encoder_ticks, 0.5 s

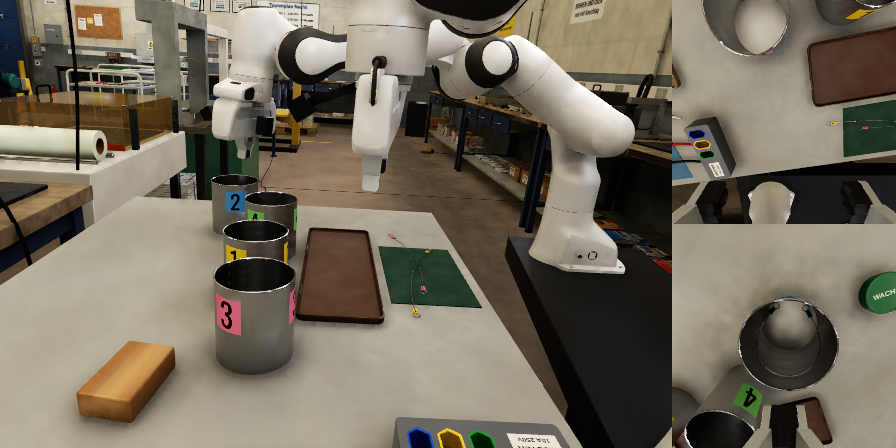R joints 11 55 19 47 -16 74 -145, 812 -78 178, 9 4 -100, -16 -99 -5, 0. L joints 3 -18 4 138 1 60 6, 499 309 249, 0 0 -100, 0 -100 0, 80. Camera 455 852 364, 15 -93 -32, -98 -18 6
2178,2678,2266,2586,1863,2890,399,0,2078,1845,2091,3621,2063,2726,2111,80

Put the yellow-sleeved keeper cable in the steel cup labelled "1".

2180,2666,2268,2576,1866,2911,398,0,2078,1844,2091,3622,2063,2726,2111,80
